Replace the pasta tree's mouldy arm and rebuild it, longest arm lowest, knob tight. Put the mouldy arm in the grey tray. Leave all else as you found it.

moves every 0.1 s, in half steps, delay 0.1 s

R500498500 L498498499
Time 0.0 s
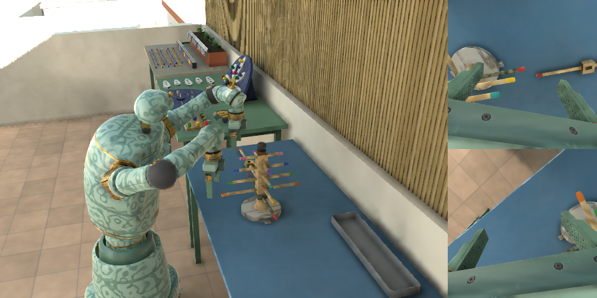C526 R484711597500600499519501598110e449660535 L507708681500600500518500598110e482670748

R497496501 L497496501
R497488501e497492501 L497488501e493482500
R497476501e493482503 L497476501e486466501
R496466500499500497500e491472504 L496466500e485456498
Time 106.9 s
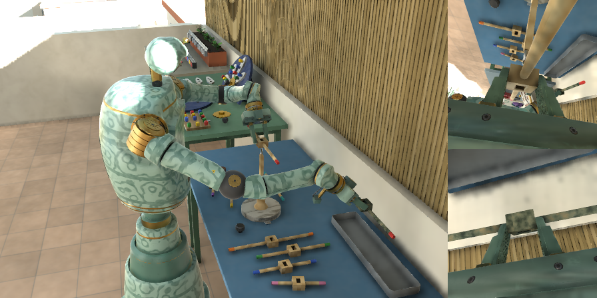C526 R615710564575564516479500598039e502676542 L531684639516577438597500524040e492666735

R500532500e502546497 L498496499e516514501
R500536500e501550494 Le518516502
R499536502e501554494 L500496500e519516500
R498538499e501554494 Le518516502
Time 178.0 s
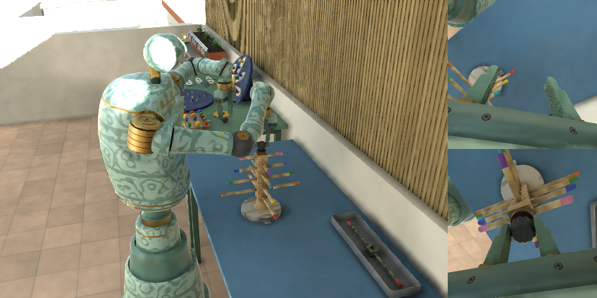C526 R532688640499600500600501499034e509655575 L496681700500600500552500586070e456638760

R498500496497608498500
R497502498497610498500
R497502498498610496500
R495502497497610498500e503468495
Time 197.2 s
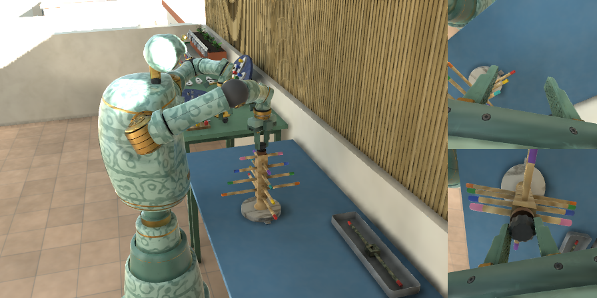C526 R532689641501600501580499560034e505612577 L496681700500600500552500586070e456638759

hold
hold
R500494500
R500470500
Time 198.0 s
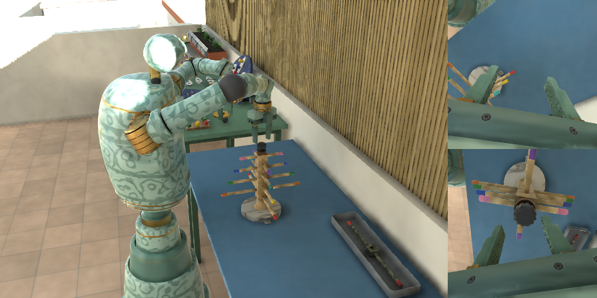C526 R532680637500600500581500559055e503607575 L495681700500600500552500586070e456638760

R497494402500500500503
R494502391
R493502390
R493502390499500502500
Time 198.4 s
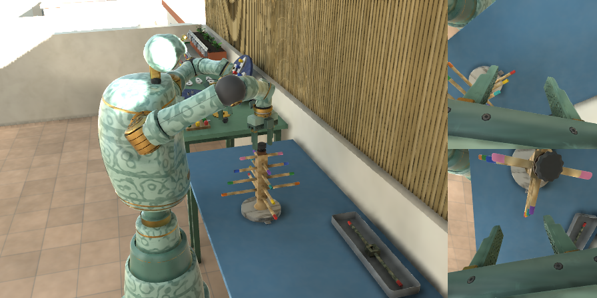C526 R531679617501600500581499559062e502603557 L496681700500600500552500586070e456639760

R495502389499500502505
R495504389
R493504390
R494502391499500502500
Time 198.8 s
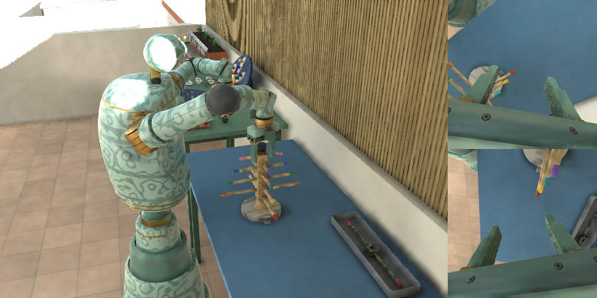C526 R530679593501600500581499559067e496602535 L496681700500600500552500586070e456639760

R495502394499500502503
R496504415
R496502441
R498500468
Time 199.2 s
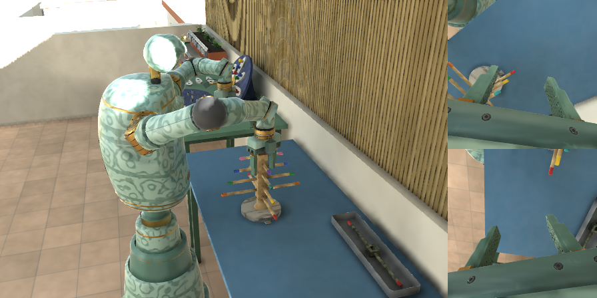C526 R529680573500600501581499559070e487605518 L496680699500600500552500586070e456638760

R499500490
hold
hold
hold
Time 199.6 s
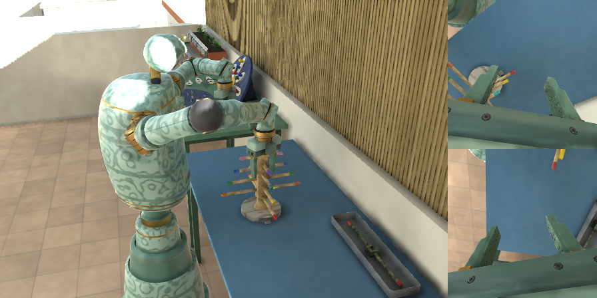C526 R529680570500600500581500559070e486606515 L496681700500600500552500586070e456638760

hold
hold
hold
hold
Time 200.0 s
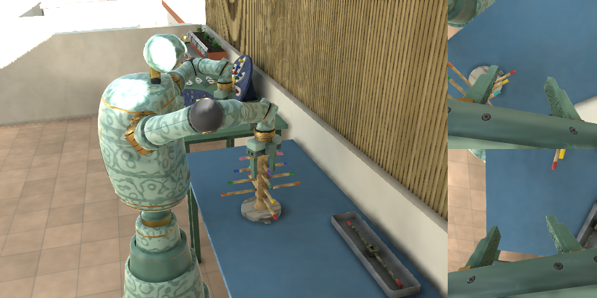C526 R529680570500600500581500559070e486606516 L496681700500600500552500586070e456638759

hold
hold
hold
hold
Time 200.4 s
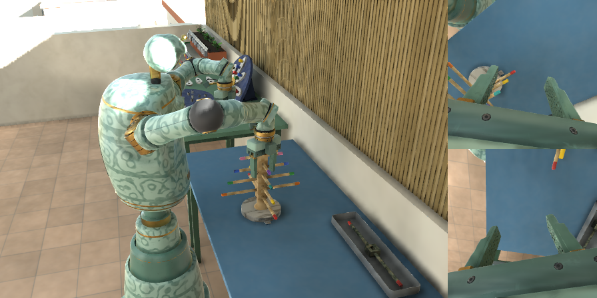C526 R529680570500600500581500559070e486606516 L496681700500600500552500586070e456638759

done
